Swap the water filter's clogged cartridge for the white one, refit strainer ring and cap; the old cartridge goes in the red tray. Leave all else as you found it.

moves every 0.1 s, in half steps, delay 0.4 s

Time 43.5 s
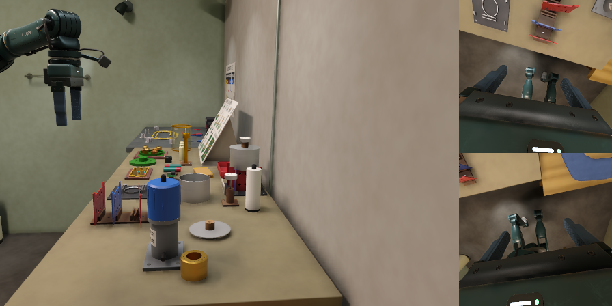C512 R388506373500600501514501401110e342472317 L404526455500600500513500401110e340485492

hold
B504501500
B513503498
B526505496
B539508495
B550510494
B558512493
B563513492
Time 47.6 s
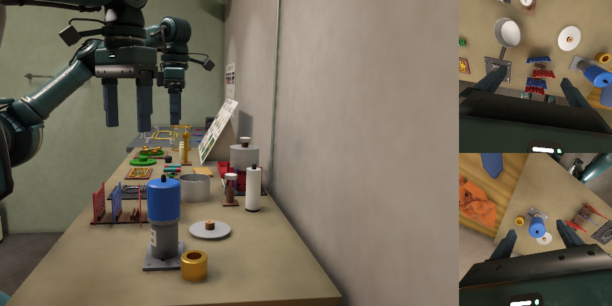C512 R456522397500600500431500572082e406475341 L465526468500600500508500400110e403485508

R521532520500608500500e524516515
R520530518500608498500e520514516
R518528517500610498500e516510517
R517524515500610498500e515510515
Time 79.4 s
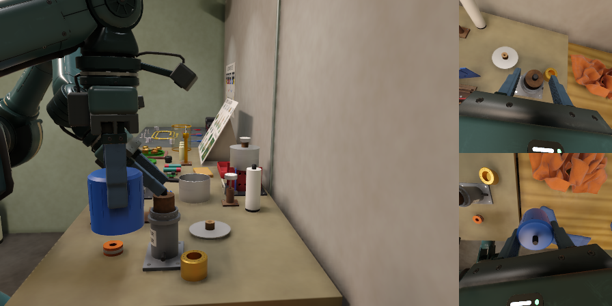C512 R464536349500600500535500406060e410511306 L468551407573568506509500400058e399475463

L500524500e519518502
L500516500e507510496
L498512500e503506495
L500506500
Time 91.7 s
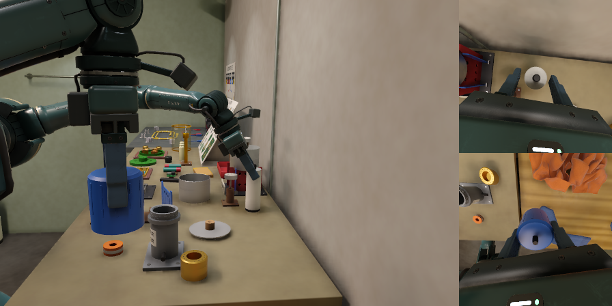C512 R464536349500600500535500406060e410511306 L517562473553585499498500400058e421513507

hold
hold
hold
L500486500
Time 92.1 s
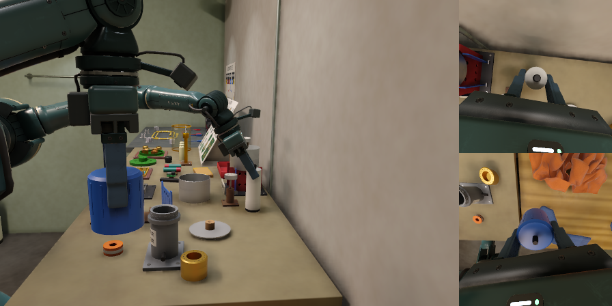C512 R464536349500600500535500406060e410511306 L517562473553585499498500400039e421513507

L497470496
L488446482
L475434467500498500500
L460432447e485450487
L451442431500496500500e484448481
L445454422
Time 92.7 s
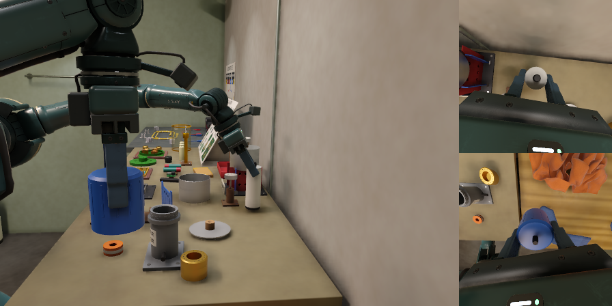C512 R464536349500600500535500406060e410511307 L517559473552585499498500400039e420512507

L442462418500496500500
L440468419500496500500
L440472417500496500500
L440476417500496500500
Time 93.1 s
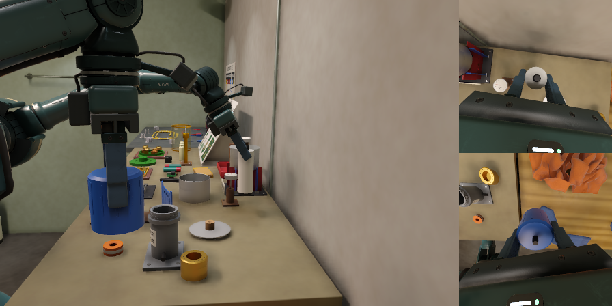C512 R464536349500600500535500406060e410511307 L510546463553585500499500400039e417503504

L439478415
L437480415500496500500e488466453
L437482415e487468448
L439484415500496500500e488472445
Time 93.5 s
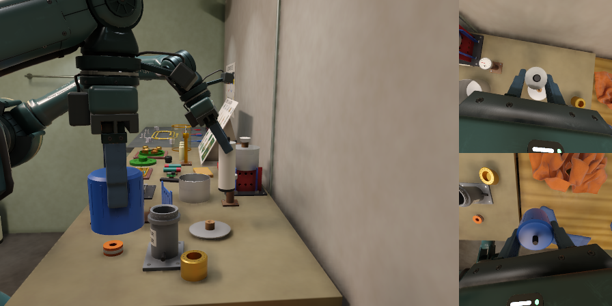C512 R464536349500600500535500406060e410511307 L497539446553585501502500400039e415495499

L439488415e490478443
L442492418498496500500e490482443
L446496426498496500500e490486445
L460502447
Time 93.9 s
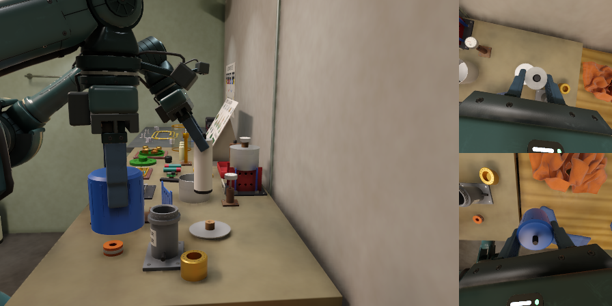C512 R464536349500600500535500406060e410511307 L484535428553585503505501400039e413488489

L477506468500498500500
L491506486
L497500495
hold
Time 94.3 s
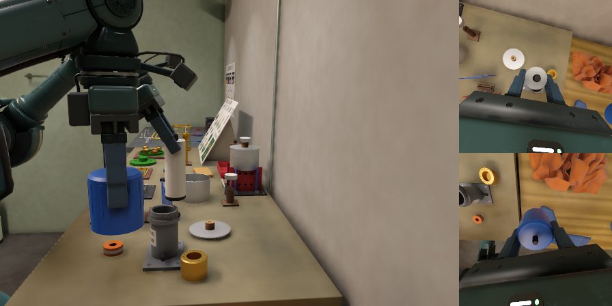C512 R464536349500600500535500406060e410511307 L472534411552585504508500400039e410484477

hold
L500500500
hold
hold
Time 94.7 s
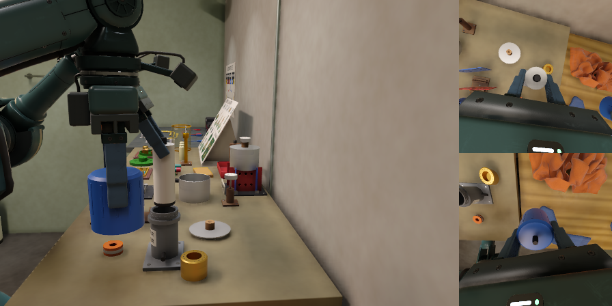C512 R464536349500600500535500406060e410511306 L469534407552585505509500400039e410483474

L500508500
L502516502
L502522502
L500522500
L500528500
L500540500
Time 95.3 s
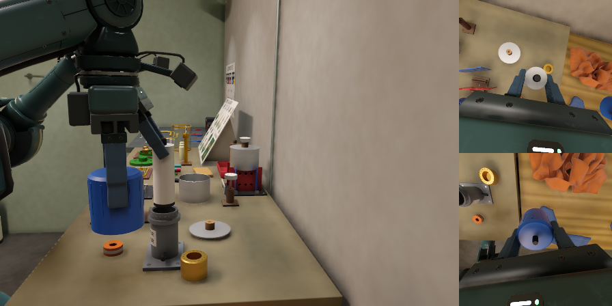C512 R464536349500600500535500406060e410511306 L469535407552585505509500400039e410484474

L502554502
L502560500
L502562500
L502562500
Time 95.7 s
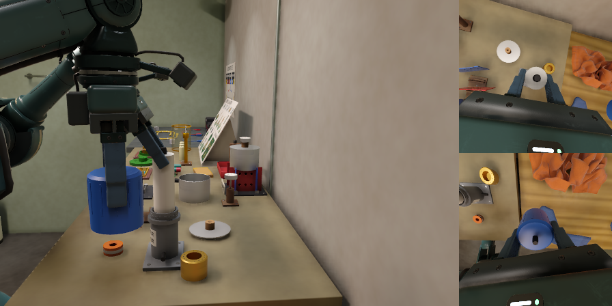C512 R464536349500600500535500406060e410511306 L468540407552585504509500400039e411485474

L502562500e511514492
L502558500
L502546500
L502532500
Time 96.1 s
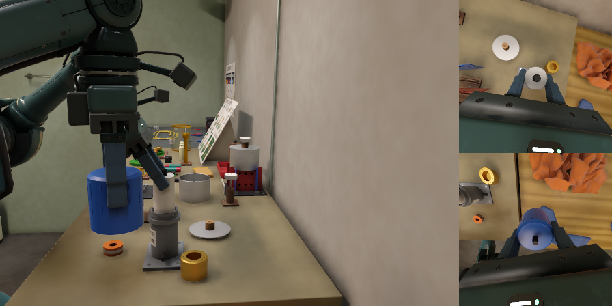C512 R464536349500600500535500406060e410511306 L468551407552585505509500400039e414488474

L502524500
hold
hold
L502512500
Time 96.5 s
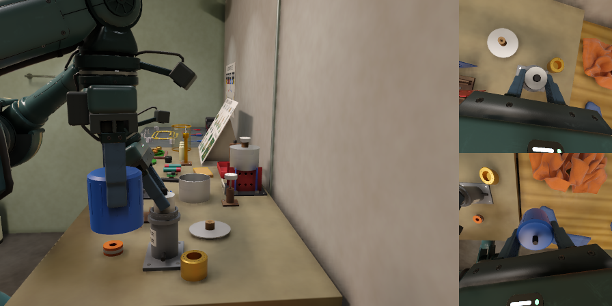C512 R464536349500600500535500406060e410511306 L468559407552585505509500400039e415490472

L502504500500500500519
L502500500
hold
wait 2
L500496500
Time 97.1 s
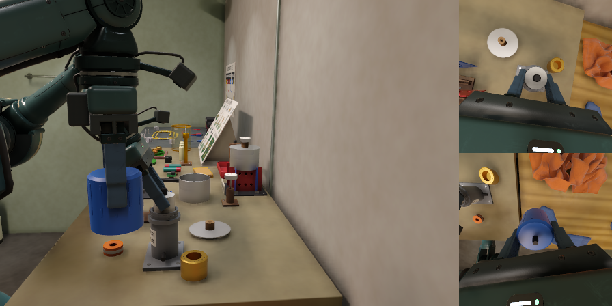C512 R464536349500600500535500406060e410511306 L468559407552585505509500400043e415490472

L500488500
L498466500
L494450501500500502500
L473466506500500508500
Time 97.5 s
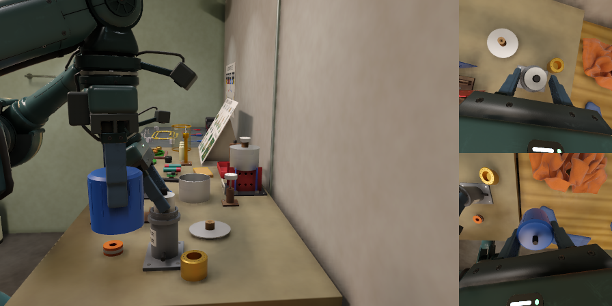C512 R464536349500600500535500406060e410511306 L469559407552585505509500400058e415490472

L449500509499500516500
L425536514497500525500
L411562515497500533500e508512527
L413582514496500538500e517526523
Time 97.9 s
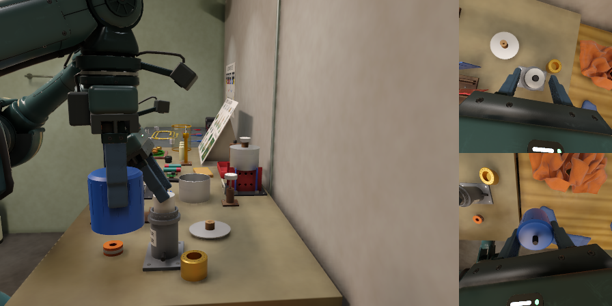C512 R464536349500600500535500406060e410511306 L468553407552585505509500400058e414488473

L423590512496500540500e526540519
L445588510498500539500
L464578505498500537500
L480552500498500531500
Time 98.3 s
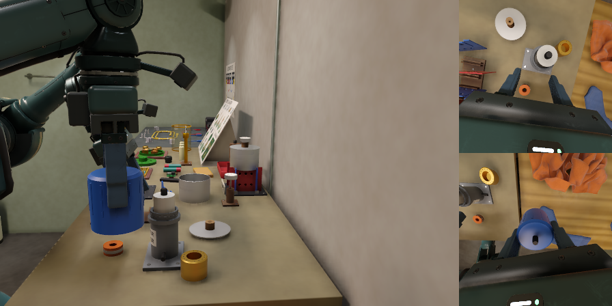C512 R464536349500600500535500406060e410511306 L454558410537593503509500400058e414489478

L490528500497500523500
hold
hold
hold
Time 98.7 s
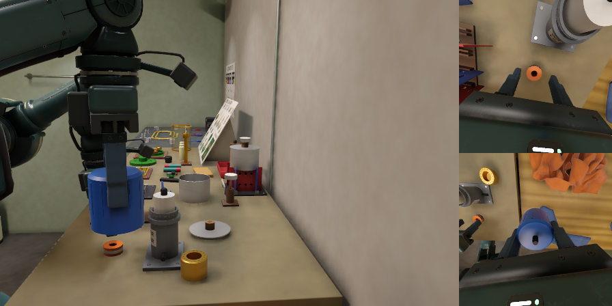C512 R464536349500600500535500406060e410511307 L442576412510599501509500400058e421499481

L500500500
L500502500
L500514500
L500524498
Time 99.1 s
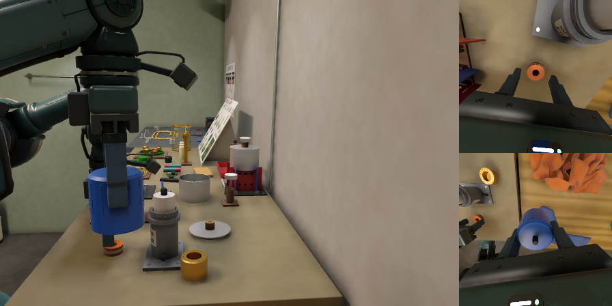C512 R464536349500600500535500406060e410511307 L440579411500600500509500400058e423503482

L500528498
L500524498
hold
hold
hold
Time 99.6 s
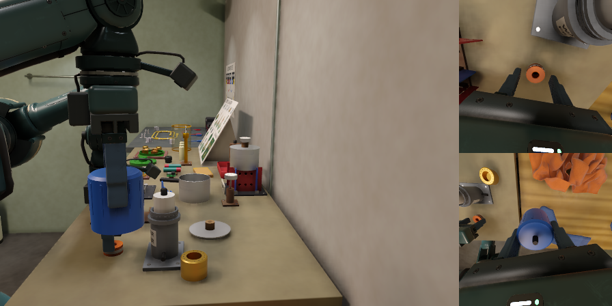C512 R464536349500600500535500406060e410511307 L440583411500600500509500400058e423504482

L500500502500500500477
hold
hold
hold
hold
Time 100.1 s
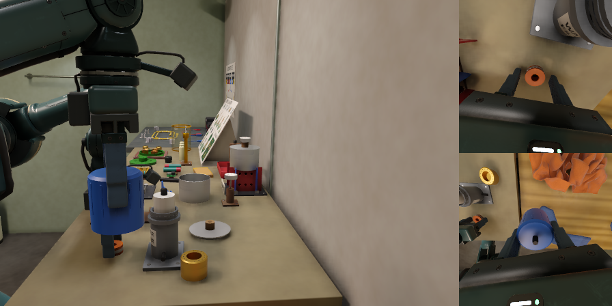C512 R464536349500600500535500406060e410511307 L440585411500600500509500400058e424506481

hold
L500500500500500500497
hold
hold
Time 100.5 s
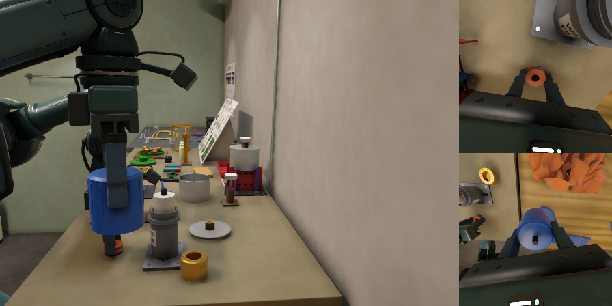C512 R464536349500600500535500406060e410511307 L440585411500600500509500400037e424506481

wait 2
L500488500
L500470500
L502442500
L506418499e482462502
L514404497
L523398495
L536402495
L547408492
